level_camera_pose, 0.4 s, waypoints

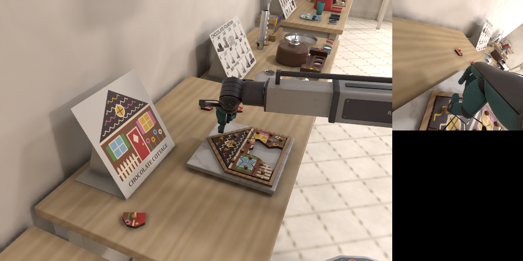R 109 662 1019, 0 100 0, 2 0 100, 10, tips 17 27 104, 17 69 105, 6 36 85, -8 31 77, -18 32 68. Base. Camera 721, 2 55 83, 100 -4 0
R527665505500600500502500600010t500500500i500500500m500500500r500500500l500500500 B500500500

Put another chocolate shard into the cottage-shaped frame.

R521665547500600500515500599010t500499500m500501501l500500503
